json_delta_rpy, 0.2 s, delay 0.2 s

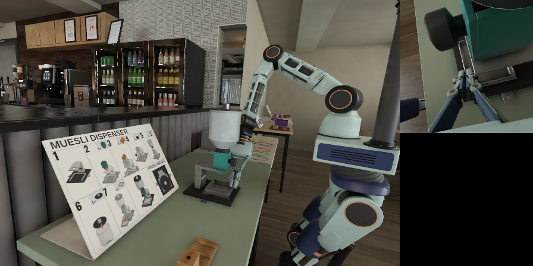R 365 226 41, -7 50 -86, 99 15 1, 2. Base. Camera 82 965 383, 52 -83 -17, -84 -54 5

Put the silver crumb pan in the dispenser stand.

{"arm": {"position": {"x": 0.3, "y": -1.5, "z": 3.7}, "grip": 0.10}}
